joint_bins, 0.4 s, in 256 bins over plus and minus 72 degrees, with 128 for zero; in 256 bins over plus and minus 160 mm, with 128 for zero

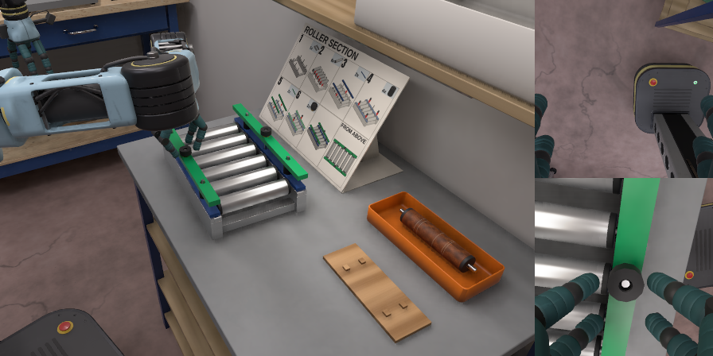R joints 102 51 -108 111 94 -80 -111, 442 -191 923, 0 0 -100, -98 17 0, 35, tips 18 -26 131, 19 25 131, -19 25 131, -19 -25 131. L joints 102 86 -91 137 -82 97 -39, 329 291 993, 0 0 -100, 0 -100 0, 112, tips 19 66 131, 19 -66 131, -19 -66 131, -19 66 131. Torso joints 677. Base. Camera -52 -954 1482, 57 57 -59, 71 -71 0

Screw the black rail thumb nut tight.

128 130 127 132 127 128 83 80 128 128 128 128 128 128 128 128 128 128 128 128 128 128 128 128 128 128 128 255 128 128 128 128 128 128 128 128 128 128 128 128 129 128 128 128
